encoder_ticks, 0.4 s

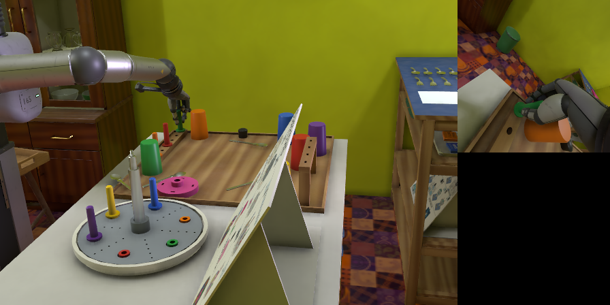R joints 94 -12 73 69 -75 -38 -8, 420 296 859, 0 0 -100, 11 99 0, 9, tips 14 28 105, 18 50 105, 4 49 105, -8 34 55. Torso joints 723. Base. Camera 944 -1129 1336, -23 90 -37, 97 23 -4
3120,1912,2877,2832,1197,1614,1959,9,14,28,105,18,50,105,4,49,105,-8,34,55,723,0,0,2048

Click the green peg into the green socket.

3200,1931,2929,2853,1250,1553,1961,0,13,33,103,18,49,105,4,45,104,-8,34,55,723,0,0,2048
